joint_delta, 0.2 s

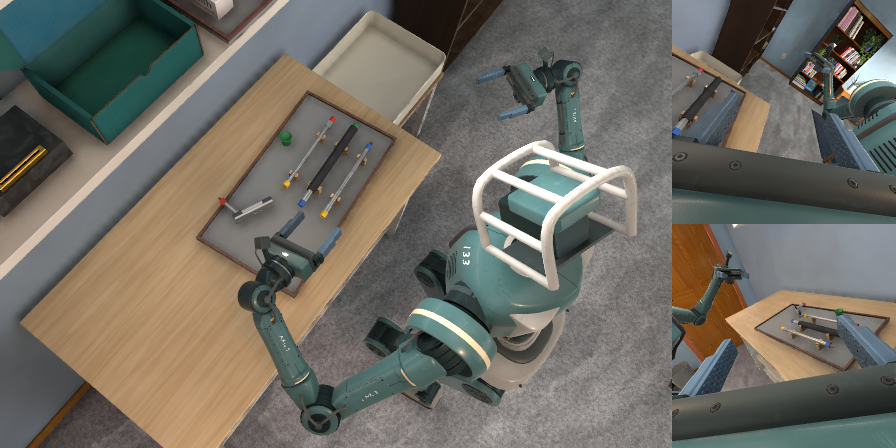R joints -15 38 61 117 -50 90 -41, 300 -373 287, 52 85 -7, 85 -53 -7, 110. L joints 30 50 -6 108 -49 75 -28, 414 183 313, 4 -99 -12, -93 -8 37, 93. Torso joints 296. Base. Camera 149 535 1420, 20 -32 -93, -78 -62 5

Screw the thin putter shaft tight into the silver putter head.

L540533450503462487584465 B500500500
